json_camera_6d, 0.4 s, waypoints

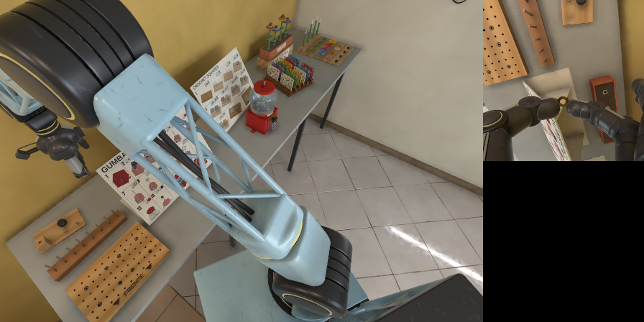R -523 22 781, -1 60 80, -58 -65 49, 7, tips 0 -17 158, 30 100 173, 0 14 160, -30 100 174. Base. Camera 919, 0 -60 -80
{"arm": {"position": [-0.523, 0.022, 0.781], "rotation": [-0.813, 0.460, -0.357, -0.582, -0.652, 0.485], "gripper": 0.007, "thumb": [0.000, -0.017, 0.158], "index": [0.030, 0.100, 0.173], "middle": [0.000, 0.014, 0.160], "ring": [-0.030, 0.100, 0.174]}, "base": [0.000, 0.000, 0.000]}

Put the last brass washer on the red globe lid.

{"arm": {"position": [-0.405, -0.073, 0.800], "rotation": [-0.808, 0.467, -0.359, -0.589, -0.642, 0.492], "gripper": 0.000, "thumb": [0.000, -0.015, 0.156], "index": [0.030, 0.100, 0.173], "middle": [0.000, 0.010, 0.158], "ring": [-0.030, 0.100, 0.174]}, "base": [0.000, 0.000, 0.000]}
